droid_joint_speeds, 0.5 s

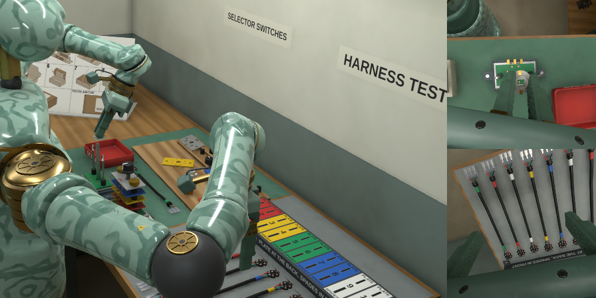R joints 107 74 -82 127 145 -125 98, 380 -322 188, 0 0 -100, 0 100 0, 110. L joints 128 60 -118 118 163 -126 87, 344 306 168, -42 9 -90, 21 98 0, 17. Torso joints 290. Base. Camera -77 -1044 764, 47 78 -41, 87 -49 6

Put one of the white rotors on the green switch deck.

[0.00, 0.00, 0.00, 0.00, 0.00, 0.00, 0.00, 0.00, -0.02, 0.04, 0.00, 0.06, -0.06, 0.03, 0.00, 0.90, 0.000, 0.000, 0.000, 0.000]
